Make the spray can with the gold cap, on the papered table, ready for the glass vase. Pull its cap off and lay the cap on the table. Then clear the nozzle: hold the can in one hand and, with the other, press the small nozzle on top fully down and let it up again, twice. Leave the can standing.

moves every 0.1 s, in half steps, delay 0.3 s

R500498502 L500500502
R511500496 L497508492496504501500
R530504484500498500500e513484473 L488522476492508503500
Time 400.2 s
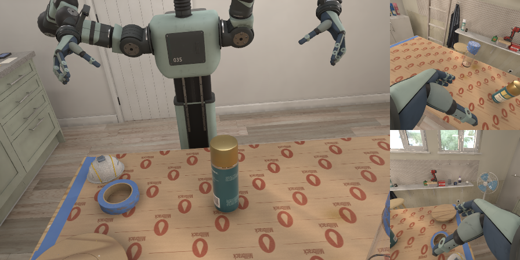C532 R419560430563565458448495415081t513490603i518589604m503590605r489590602e362546524 L577565442430559460434468568081t513510603i518411604m503411605r489410602e545504509

R556508470502496502500e524470455 L480540455491514506500
R575510456e540456440 L470554436487518506500
R592512445502496500500 L461566422485520507500
R601516441502496500500 L456572414485518507500
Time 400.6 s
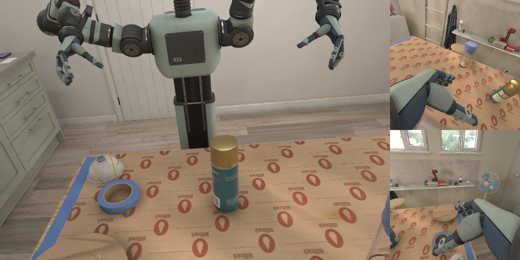C532 R427561426563566460449496414081t513490603i518589604m503590605r489590602e365543519 L573571435426555463440470575081t513510603i518411604m503411605r489410602e548507506

R602518443500496500500 L452574415485518505500
R602518443500496500500 L448574416485518505500
R600518443502496500500 L444574417483520507500
R600522443502496500500 L445572419483520507500e522594431
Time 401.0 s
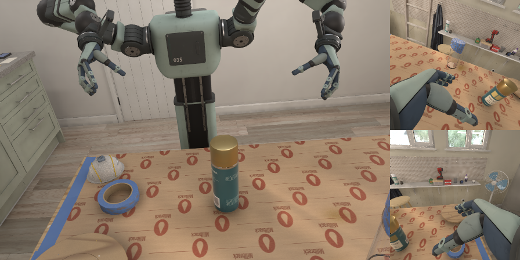C532 R445565414564567462452497413081t513490603i518589604m503590605r489590602e378532503 L565584419419549468451475584081t513510603i518411604m503411605r489410602e556517492

R602526443500496500500 L443574419485518507500
R600528443500496500500 L437574420485518505500
R592530449502496502500 L434568427485518505500
R583532455502496502500 L436560436485518507500
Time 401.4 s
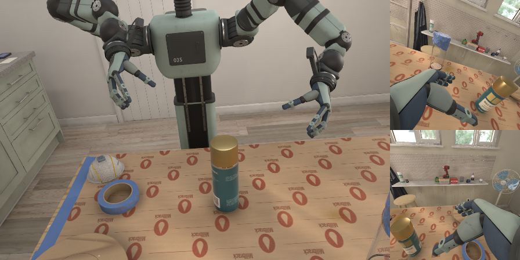C532 R467570402565567465455498411081t513490603i518589604m503590605r489590602e397529488 L553600401413542475466483592081t513510603i518411604m503411605r489410602e561536478

R571530463500496500500 L438550450485520507500
R557530469500496500500 L441540464485520505500
R541526478502496500500 L449528479487518504500
R528520487 L459518489489514504500
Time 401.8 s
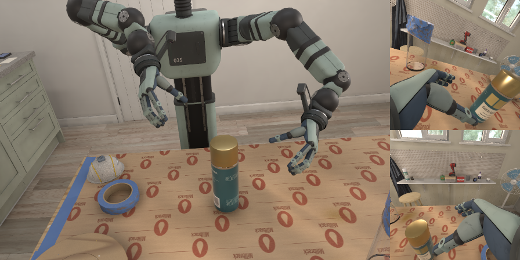C532 R487578391566568469458499409081t513490603i518589604m503590605r489590602e415532478 L538614386407534485482493598081t513510603i518411604m503411605r489410602e563559470

R513512496500498500500 L475508496492508503500
L486502502
hold
hold
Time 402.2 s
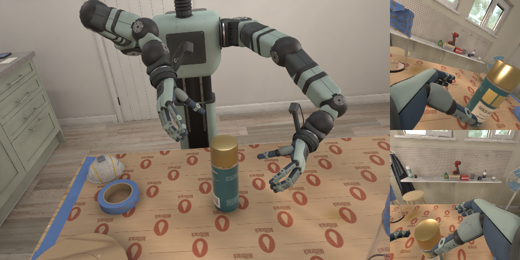C532 R493582388566569471460500408081t513490603i518589604m503590605r489590602e422536474 L531618383405531491490500600081t513510603i518411604m503411605r489410602e563575469

hold
hold
L497496505
R497498505 L493494507
L494494509
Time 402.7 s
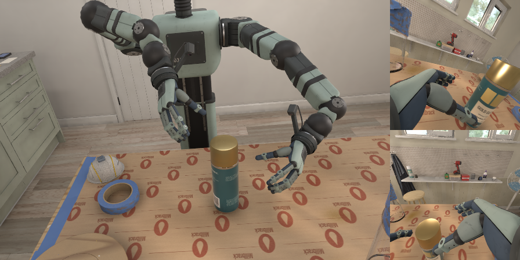C532 R493582388566569471460500408081t513490603i518589604m503590605r489590602e422536474 L531618383405531491490500600081t513510603i518411604m503411605r489410602e563576469

hold
hold
hold
R518514499 L472510503500504500500
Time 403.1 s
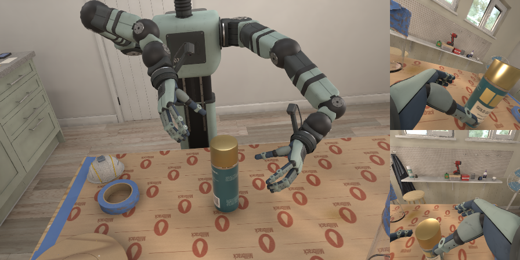C532 R493582388566569471460500408081t513490603i518589604m503590605r489590602e422536474 L531618384405531491490500600081t513510603i518411604m503411605r489410602e563574469

R539532493 L443522500500508500500
R556550484 L418530496500510500500
R557558478 L414530495500510498500
R546548484 L427522499500510498500
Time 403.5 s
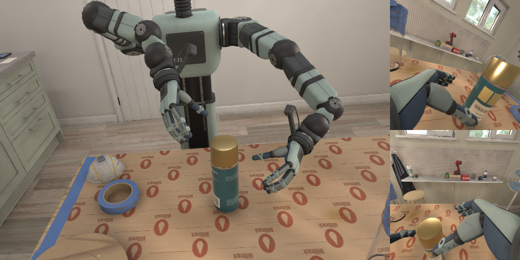C532 R497585387566569471460500408081t513490603i518589604m503590605r489590602e426538473 L525620384405531494493500600081t513510603i518411604m503411605r489410602e560577468

R531534490 L442514502498510500500
R523524494 L456510504
R517518495 L478510504500502498500
R512512498e519522494 L481500507500506498500e498504498
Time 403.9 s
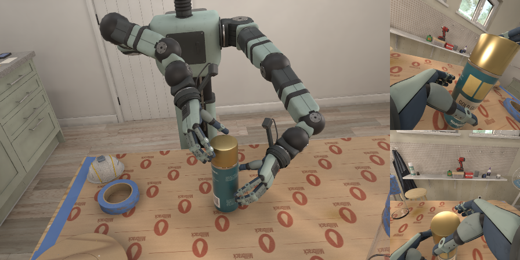C532 R508596383566569471460500408081t513490603i518589604m503590605r489590602e437546469 L509626382405531501501500600081t513510603i518411604m503411605r489410602e554589468

L483496509e500492500
L482490513498506502500e500492502
Le498508502
Rt500502501i500498501m500498500r500498500 Lt500498501i500502501m500502500r500503500
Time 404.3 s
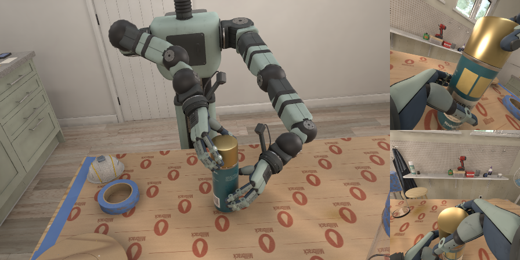C532 R511598382567569471460500408081t513490603i518589604m503590605r489590602e441549469 L507626381405531503503500600081t513510603i518411604m503411605r489410602e553592469

Rt500505501i500495501m500495500r500495500 Lt500496501i500505501m500505500r500505500
Rt500504501m500495500 Lt500496501m500505500r500505500
Rt500504500i500495500m500495500r500495500 Lt500495500i500505500m500505500r500505500
Rt500506500i500495500m500495500r500495500 Lt500494500i500505500m500505500r500505500
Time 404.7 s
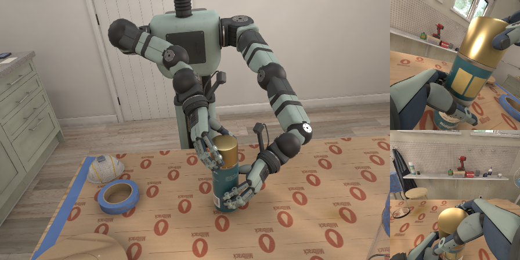C532 R511598382566569471460500408081t513492604i518587605m503588605r490587602e441549469 L506627382405531504504500600081t513508604i518413605m503413605r490413602e553593469

Ri500495500m500495500r500495500 Lt500495500i500505500m500505500r500505500
Rt500506500i500495500m500495500r500495500 Lt500494500i500505500m500505500r500505500
Rt500506500i500495500m500495500r500495500 Lt500494500i500505500m500505500r500505500
Rt500506500i500495500m500495500r500495500 Lt500499500i500505500m500505500r500505500
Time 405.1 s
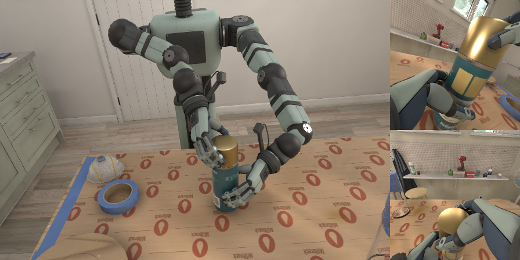C532 R511598382566569471460500408068t513499604i518579605m503580605r490580602e441549469 L506627382405531504504500600069t513501604i518421605m503420605r490420602e553593469

Rt500506500i500495500m500495500r500495500 Li500505500m500505500r500505500
Rt500501500i500495500m500499500r500495500 Lt500497500i500501500m500501500r500501500
Rt500510500m500498500r500498500 Lt500482500i500507500m500503500r500501500
Rt501524499i500490500m500495500r500498500 Lt501469497i500513500m500506500r500503500
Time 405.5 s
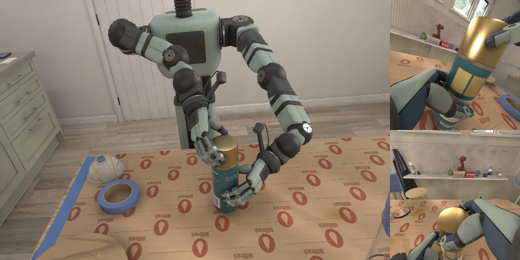C532 R511598382566569471460500408059t513503604i518574605m503576605r490575602e441549469 L506627382405531504504500600063t513500604i518425605m503424605r490424602e553593469

Rt502536494i500484499m500491499r500496500 Lt502463494i500518499m500509499r500505500
Rt502535494i499482499m500490499 Lt502465494m500510499
Rt502534493i499481498m500488499 Li499520498m500512498r500506500
Rt501534493r500494500
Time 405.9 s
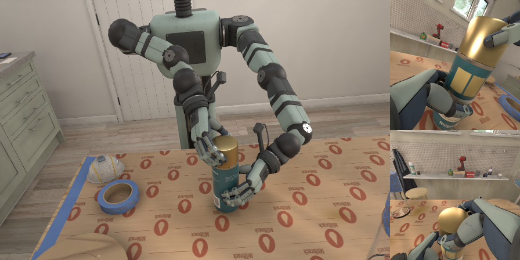C532 R511598382566569471460500408056t513506605i518573605m503576605r489575602e441549469 L506627382405531504504500600058t513495605i518426605m503424605r489424602e553593469

hold
Lm500511499
R496496503
R496492503
R496486503
R499480504
R499474504
R497470505
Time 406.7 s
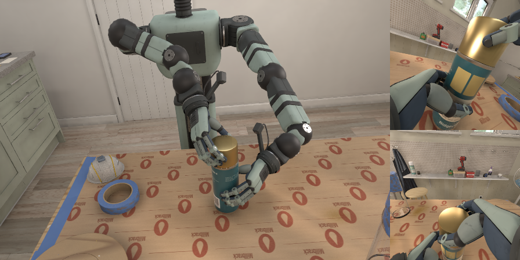C532 R511598382566569471460500408056t512506605i517573605m503576605r489575602e441549469 L506627382405531504504500600058t513496605i518426605m503425605r489424602e553593469

R497462505
R495464505
R496458503
R498462502
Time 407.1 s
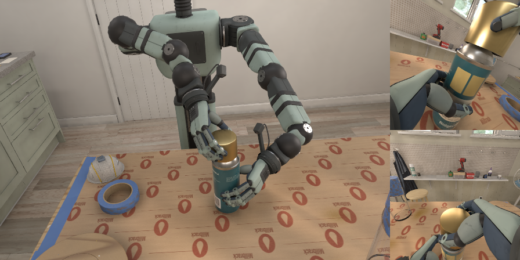C532 R511591382567569471460500408055t513506605i517572605m503576606r489575602e441546470 L506627382405531504504500600058t513495605i517426605m503424605r489424602e553593469

R497470505
R497484505
hold
hold
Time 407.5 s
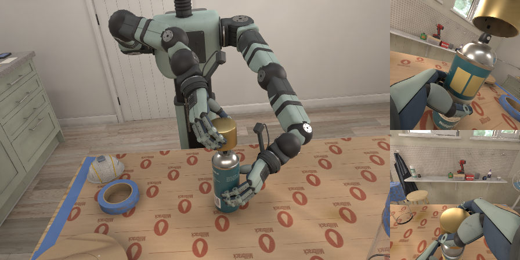C532 R511585382566569471460500408055t513506605i517572605m503576606r489575602e442543471 L506627382405531504504500600058t513495605i517426605m503425605r489424602e553593469

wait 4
R495498505
hold
Lt501466493m501511499r501506500
Rt500534492m501488498r502494500
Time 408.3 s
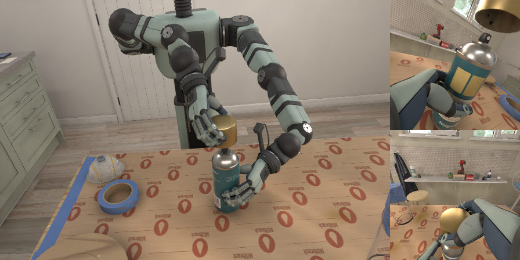C532 R511584382566569471460500408055t513506605i517572605m503576606r489575602e442542471 L506627382405531504504500600058t513495605i517426605m503425605r489424602e553593469

R492498503 L491496508500498500500
R479494508 L490496510500492500500
R463490511 L496496509500482500500
R440488515 L501494508500472502500
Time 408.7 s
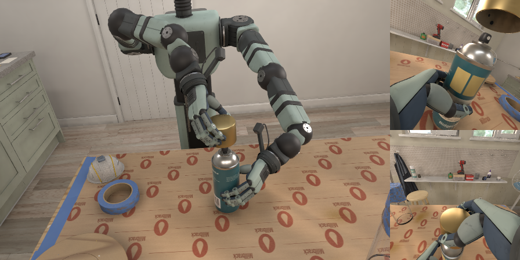C532 R510584382566569471460500408055t513506604i518571605m504576605r490575602e442542471 L505627382405531503503500600058t513495604i518426605m504424605r490424602e553592469

R416490519 L499496508500466502500
R403500524 L497496509502464500500
R401518524 L497496509502462500500
R414542520 L497496507500462500500
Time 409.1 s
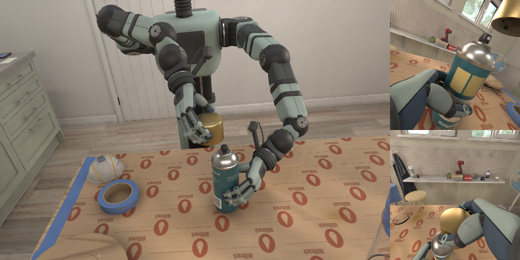C532 R499583384566569471460500408055t512506604i518571605m504575605r490575602e429538472 L506627382406530486486500599058t512495604i517426605m504424605r490424602e553573466

R428562517e431534500 L497498507500462500500
R444578514 L497498505500462500500
R455588512 L497498505500462500500
R469594508 L497498505500464500500
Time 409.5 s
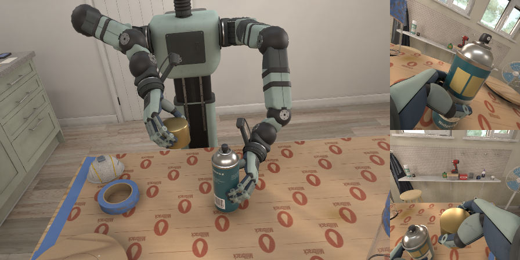C532 R479593388566569471460500408055t512506604i518571605m504575605r490575602e411540474 L506627382415531458456500590058t512495604i517426605m504424605r489424602e551562466

R477598506t502534493 L499500506500464500500
R485600507 L499500504500462500500
R489600506 L497500505500460500500
R492590503 L497500505500462500500
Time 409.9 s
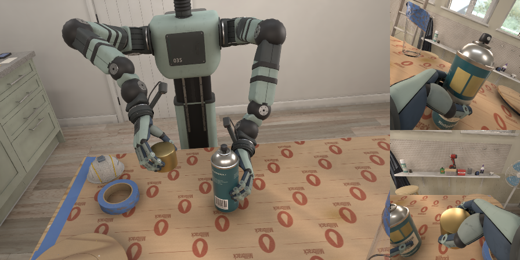C532 R473610389566569471460500408055t512506604i518571605m504575605r490575602e405549472 L506627382427531439436500577058t512495604i517426605m504424605r489424602e550558467

R496578503 L499500504500462502500
R498560502 L501500504500466502500
R501546504 L501502504500472500500
R501530504 L501502504500482500500t503466494m500511499
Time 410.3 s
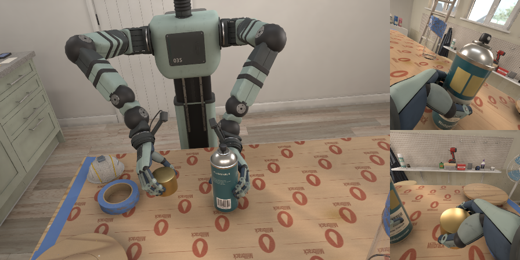C532 R471630389566569471460500408055t513506604i518571605m504575605r490575602e406560469 L506627382446531422418500557058t512495604i517426605m504424605r490424602e551564466

R501518504
R500508502 L501500504500498500500
hold
hold
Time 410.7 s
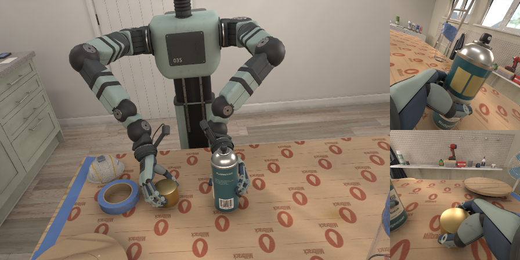C532 R471637389567569471460500408055t513506604i518571605m504575605r490575602e407565468 L506627382457531415411500545058t513495604i518426605m504424605r490424602e550572465

hold
hold
L502500500
L504502497
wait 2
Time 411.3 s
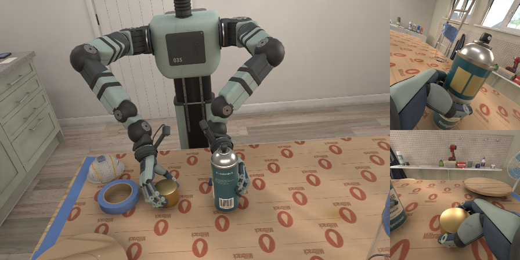C532 R471637389566568470460499408055t513506604i518571605m504575605r490575602e407565468 L506627382457531415411501545058t513495604i518426605m504424605r490424602e550572465

hold
R500500500500500500500
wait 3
R500498502500500500500
hold
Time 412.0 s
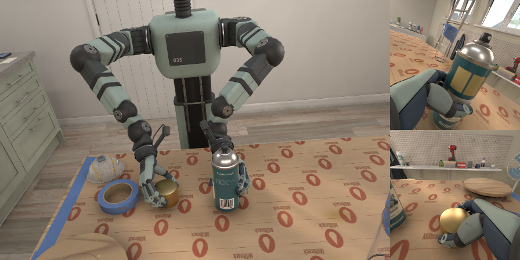C532 R471637389566568470460499408055t513506604i518571605m504575605r490575602e407565468 L506627382457531415411501545058t514495604i518427605m504425605r490424602e550572465

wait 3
Rt501519498i500491500m499494499r500497500
Rt500502500i500499500m500499500r500499500
Rt500499500i500501500m500501500r500501500
hold
Rt500501500i500501500m500501500r500502500
Rt500501500i500501500m500501500
Rt500497500i500504500m500504500r500505500
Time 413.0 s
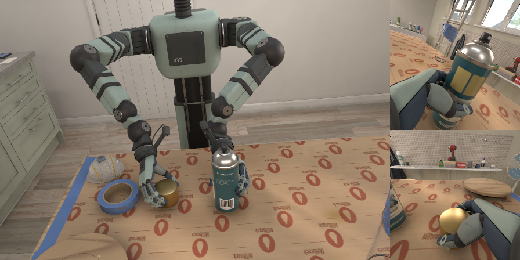C532 R471637389566568470460499408060t513503604i518573605m504577605r490577602e407565468 L506627382457531415411501545058t514495604i518427605m504425605r490424602e550572465

Rt500492500i500508500m500507500r500507500
Rt500490500i499510500m500509500r500508500
Rt500495500i499506500m500506500
Ri500501500m500502500r500502500
Rt500502500m500499500r500499500
R500488502498498502500t500497500i500504500m500503500r500503500
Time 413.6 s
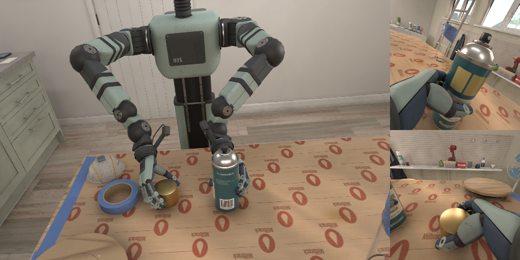C532 R471637389566568470460499408078t513495604i517583605m504586605r490586602e407565468 L506627382457531415411501545058t514495604i518427605m504425605r490424602e550572465

R501468504495494507500t500494499i500507499r500505500 Lt500466493
R503440504492490510500
R505412503488488512500
R504398501484486515500
R508392501484484515500
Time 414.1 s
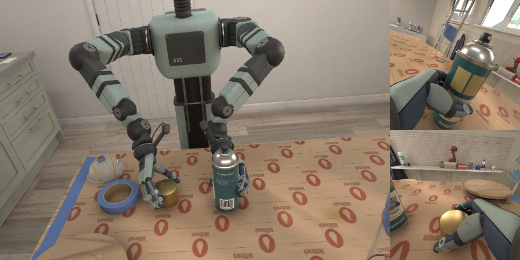C532 R471630389565570470464494407081t513490603i518589604m504589605r490590602e406560469 L506627382457531415411501545058t513495604i518427605m504425605r490424602e550572465

R512394500485484517500
R518394499485486517500
R530396497484486515500
R542400495484486515500
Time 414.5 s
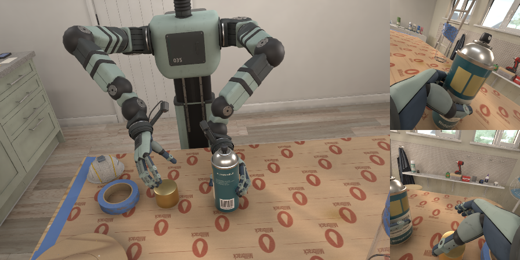C532 R472611389561573469473482405081t513489603i518589604m504589605r490590602e405546473 L506627382457531415411501545058t513495604i518427605m504425605r490424602e550572465

R557416490484486515500e543472502
R577434486484484515500e559486491
R587458484484484515500
R585480485483486517500
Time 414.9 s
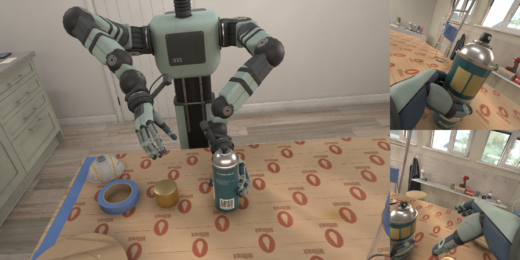C532 R480589387555576466488467406081t513489603i518589604m504589605r490590602e411536476 L506627382457531415411501545058t513495604i518426605m504425605r490424602e550572465

R569498488484488515500
R551504491488490512500
R531504494491492508500
R512502500
